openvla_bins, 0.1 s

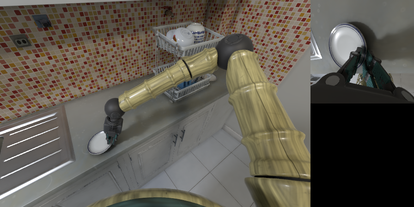R -230 188 680, -27 73 63, 96 16 24, 14. Base. Camera 1495, 0 -74 -67

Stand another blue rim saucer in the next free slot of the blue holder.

124 120 120 128 128 128 0 128 128 128
